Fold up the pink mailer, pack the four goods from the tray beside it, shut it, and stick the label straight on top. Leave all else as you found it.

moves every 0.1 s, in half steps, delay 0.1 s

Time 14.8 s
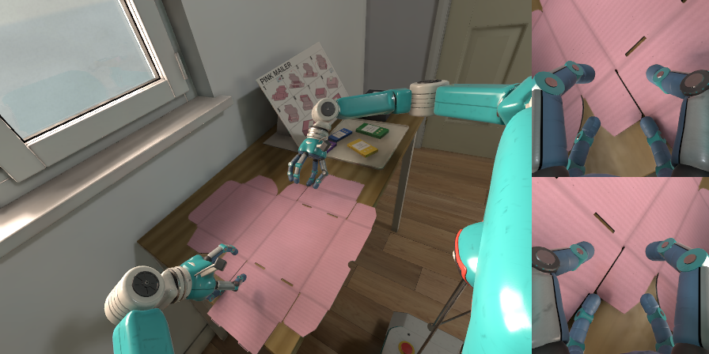C538 R501621391456569443421499561066t500460623i539500623m500539623r461500623e597589422 L451622326544570557579500439066t500540623i539500624m500461623r461500623e462600234

R500496500 L503498500t500504500i504500500m500495500r490500501
R498484503r494500501 L503484500t500512500i513500500m500487500r480500500
R492472511 L503468500499502502500t500520500i520500500m500479500r469500498
R483480524499502502500r499500500 L508462506496508509500t500524500i525500500m500475500r460500493
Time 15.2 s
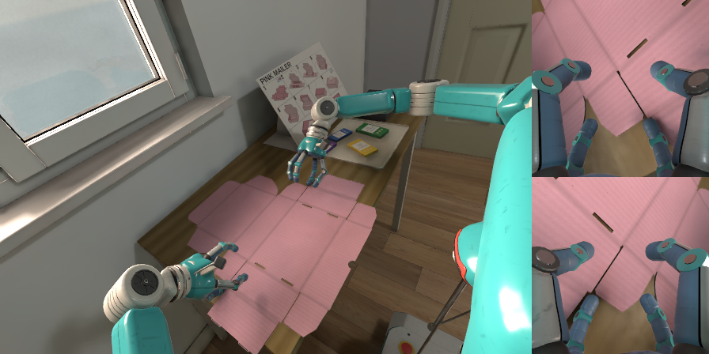C538 R501619392456569443421499561066t500460623i539500623m500539623r457500624e597588422 L452620326544570556579500439081t500548623i547500624m500453624r451500624e462600234

R478500531498502503500r503500499 L518468516490518517500t500520500i523500499m500478499r463500489
R485516524496500502500r504500499 L531484529485530528500t500511500m500486499r483500495
R494518508496500502500 L541496539479540537500t500506500r504500503
R500510500r502500500 L546500542474544543500t500504500r513500507
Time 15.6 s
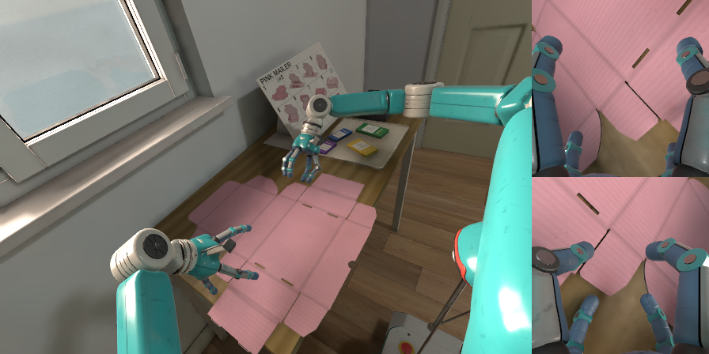C538 R497620397455567441421500561066t500460623i539500623m500539623r459500623e593589421 L456616331540581542566506425126t500570624i572500623m500428623r414500617e459593241

R501502498499500502500 L548500544475546546500t500502499r511500505
L548502544475548546500
Rr498500501 L549504542475546546500t500499500
L545512537477540540500
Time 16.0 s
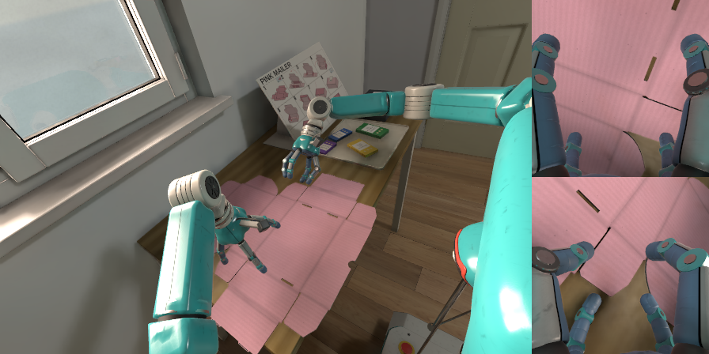C538 R497621397454566441421499561066t500460623i539500623m500539623r462500623e593590421 L466617340519597513533507406126t500573623i573500623m500427623r427500623e460584260

Rr497500501 L537524531481534533500
L520534517489520519500
Rr496500501 L508534506
L500522500
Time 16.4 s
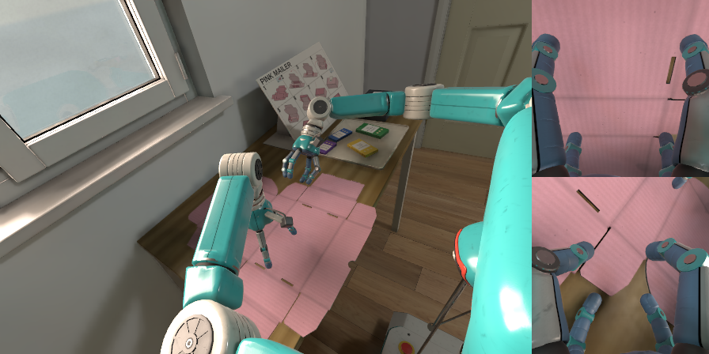C538 R497621397454566441421499561066t500460623i539500623m500539623r462500623e593590421 L472625345500600499512499401126t500573623i573500623m500427623r427500623e465582274

Rr495500501
L501498498
Rr494500501
hold
L503498500
L501506498
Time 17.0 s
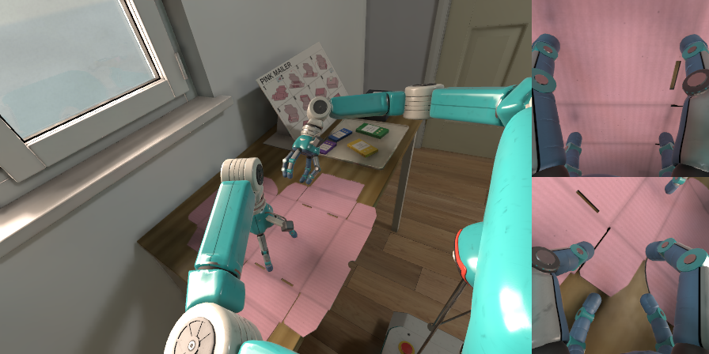C538 R497621397454566441421499561066t500460623i539500623m500539623r462500623e593590421 L472626345500600500512500401126t500572623i573500623m500427623r427500623e465582273

Rr493500500 L500516500
L500520500
L503518500
Rr493500501 L501522498
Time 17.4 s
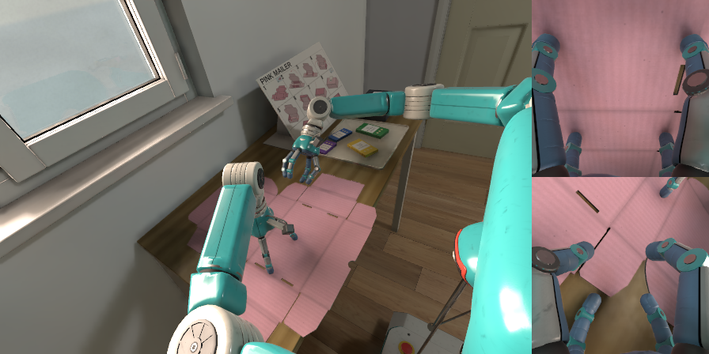C538 R497621397454566441421499561066t500460623i539500623m500539623r461500623e593590421 L472629345500600500512500401126t500573623i573500623m500427623r427500623e465584273

Rr493500501 L501530498500500500500i499500500
L501532498r501500501
Lt500498501r502500501
Lt500497501i498500501
